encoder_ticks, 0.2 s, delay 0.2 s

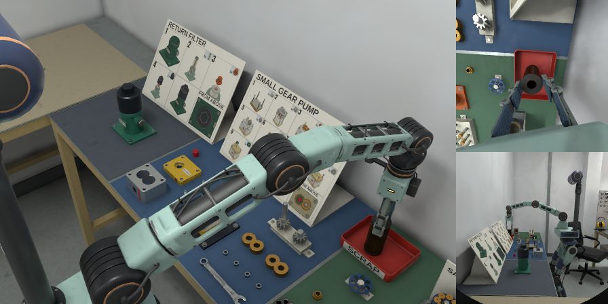R joints 15 62 0 43 1 75 59, 687 -172 120, 0 2 -100, 96 27 0, 49. Torso joints 396. Base. Camera -185 -542 1080, 51 56 -65, 74 -67 0
2221,2757,2052,2533,2057,2907,2722,49,396,0,0,2048

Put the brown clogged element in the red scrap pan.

2222,2756,2052,2539,2057,2902,2721,76,396,0,0,2048
